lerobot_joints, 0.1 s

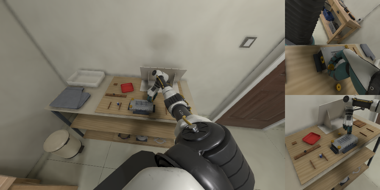R joints 38 39 49 65 -105 -107, 435 -475 78, 0 0 -100, 4 100 0, 15, tips 15 32 124, 24 62 125, 6 62 125, -10 43 56, -22 42 51. Torso joints 414. Base. Head -39 45. Camera 57 -57 719, 54 -44 -72, -63 -78 0
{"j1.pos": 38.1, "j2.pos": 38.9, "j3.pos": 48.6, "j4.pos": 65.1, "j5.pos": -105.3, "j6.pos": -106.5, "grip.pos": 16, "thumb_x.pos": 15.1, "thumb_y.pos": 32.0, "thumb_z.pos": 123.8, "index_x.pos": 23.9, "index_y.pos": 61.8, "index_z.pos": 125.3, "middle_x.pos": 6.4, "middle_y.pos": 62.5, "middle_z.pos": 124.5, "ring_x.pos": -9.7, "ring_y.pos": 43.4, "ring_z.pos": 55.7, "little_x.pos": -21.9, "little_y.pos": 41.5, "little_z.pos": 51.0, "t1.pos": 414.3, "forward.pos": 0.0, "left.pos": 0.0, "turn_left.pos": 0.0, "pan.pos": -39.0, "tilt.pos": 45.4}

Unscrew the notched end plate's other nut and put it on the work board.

{"j1.pos": 37.1, "j2.pos": 39.2, "j3.pos": 50.1, "j4.pos": 65.8, "j5.pos": -104.7, "j6.pos": -104.4, "grip.pos": 1, "thumb_x.pos": 15.6, "thumb_y.pos": 37.1, "thumb_z.pos": 122.3, "index_x.pos": 23.5, "index_y.pos": 59.3, "index_z.pos": 124.3, "middle_x.pos": 5.9, "middle_y.pos": 60.0, "middle_z.pos": 123.5, "ring_x.pos": -9.8, "ring_y.pos": 43.6, "ring_z.pos": 55.5, "little_x.pos": -21.3, "little_y.pos": 40.8, "little_z.pos": 51.3, "t1.pos": 414.3, "forward.pos": 0.1, "left.pos": 0.1, "turn_left.pos": 0.0, "pan.pos": -39.0, "tilt.pos": 45.4}
